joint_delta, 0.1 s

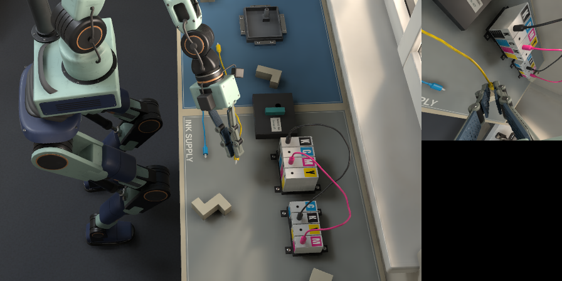R joints -29 22 -68 135 -15 5 -68, 368 -334 103, 22 -58 -79, 72 -45 53, 11. Torso joints 246. Base. Camera 196 -1036 1275, 9 53 -84, 99 -16 0

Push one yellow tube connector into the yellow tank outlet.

R661409628454622558396489 B500500500
